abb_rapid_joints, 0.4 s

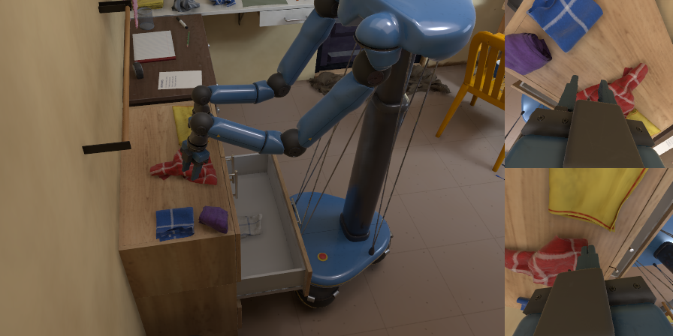R joints -12 25 78 -1 -98 74, 591 -113 852, 8 1 -100, -88 -46 -7, 1. L joints -8 30 83 -2 -99 43, 648 142 932, 24 0 -97, 56 -82 14, 40. Torso joints 691. Base. Camera 643 1333 2124, -13 -70 -71, -98 17 1
T_ROB_R: MoveAbsJ [-11.7,24.8,77.9,-0.6,-98.3,73.8], vmax, fine, tool0;
T_ROB_R: g_MoveTo 0.9;
T_ROB_L: MoveAbsJ [-8.1,29.8,83.3,-1.9,-99.1,42.8], vmax, fine, tool0;
T_ROB_L: g_MoveTo 40.0;
Set_torso [690.6];
Set_base [0.0,0.0,0.0];

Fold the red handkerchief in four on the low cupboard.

T_ROB_R: MoveAbsJ [-9.8,20.3,84.8,-0.9,-99.2,86.2], vmax, fine, tool0;
T_ROB_R: g_MoveTo 1.0;
Set_base [0.1,-0.1,0.0];
